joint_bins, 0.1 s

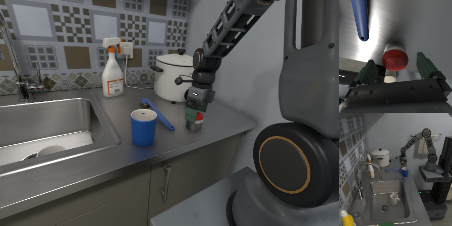R joints 17 15 122 0 43 137, 415 -107 886, -1 0 -100, 45 -89 0, 94. Torso joints 438. Camera 20 289 1155, 73 -51 -46, -53 -84 10

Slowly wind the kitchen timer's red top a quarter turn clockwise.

132 124 126 128 134 129 254 128
